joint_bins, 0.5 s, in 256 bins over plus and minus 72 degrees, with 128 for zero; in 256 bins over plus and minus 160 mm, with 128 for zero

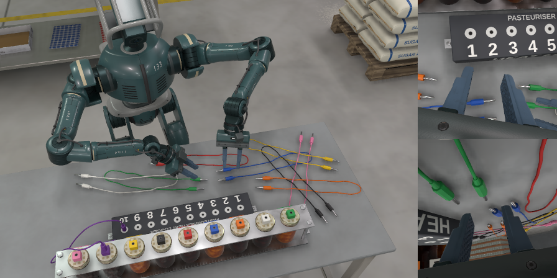R joints 87 27 -100 109 62 -38 -149, 458 68 876, 32 64 -70, -90 44 0, 36. L joints 119 44 -114 98 98 -57 25, 561 172 994, 43 -23 -87, -47 -88 0, 36. Torso joints 319. Base. Camera 1255 -203 2050, -60 25 -76, 39 92 -1

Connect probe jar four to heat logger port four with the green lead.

121 127 124 122 123 135 124 83 128 128 128 128 128 128 128 83 128 128 128 128
